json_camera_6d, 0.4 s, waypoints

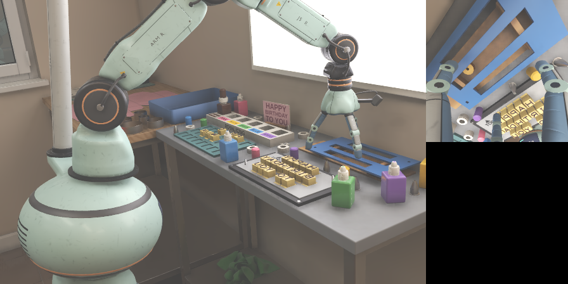R 337 5 1188, 10 94 32, -69 30 -66, 142, tips 0 -82 147, 70 41 147, -71 41 147. Base. Camera 471, -9 -95 -31
{"arm": {"position": [0.337, 0.005, 1.188], "rotation": [0.713, 0.151, -0.685, -0.693, 0.295, -0.657], "gripper": 0.142, "thumb": [0.000, -0.082, 0.147], "index": [0.070, 0.041, 0.147], "middle": [-0.071, 0.041, 0.147]}, "base": [0.000, 0.000, 0.000]}

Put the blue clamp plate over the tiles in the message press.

{"arm": {"position": [0.343, 0.008, 1.190], "rotation": [0.494, 0.226, -0.840, -0.864, 0.239, -0.444], "gripper": 0.142, "thumb": [0.000, -0.082, 0.147], "index": [0.071, 0.041, 0.147], "middle": [-0.071, 0.041, 0.147]}, "base": [0.000, 0.000, 0.000]}
